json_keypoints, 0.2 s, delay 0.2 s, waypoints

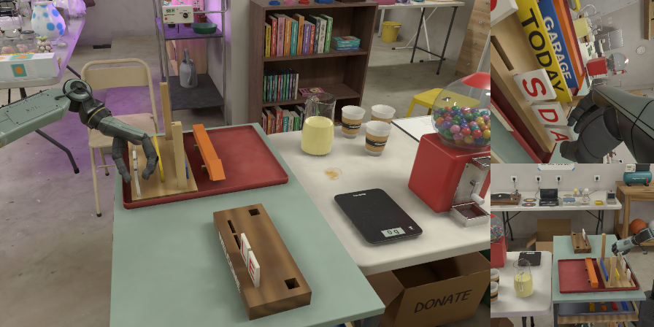R 409 -255 78, -47 -39 -79, 63 -78 0, 27, tips 20 33 149, 27 81 150, 6 78 149, -16 80 145. Base. Camera -287 -861 650, 79 33 -52, 39 -92 1
{"arm": {"points": [466.2, -208.5, 173.1, 394.4, -236.5, 78.1, 424.3, -273.3, 78.2], "thumb": [19.8, 32.9, 148.6], "index": [26.8, 80.7, 149.6], "middle": [5.6, 78.1, 149.4], "ring": [-16.1, 80.3, 145.2]}, "base": [0.0, 0.0, 0.000]}

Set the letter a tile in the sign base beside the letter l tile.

{"arm": {"points": [465.7, -207.9, 165.6, 397.8, -240.9, 70.7, 420.5, -268.3, 70.6], "thumb": [19.4, 39.2, 148.7], "index": [26.8, 74.1, 149.6], "middle": [5.6, 71.4, 149.5], "ring": [-16.1, 72.3, 145.2]}, "base": [0.4, 0.0, 0.000]}
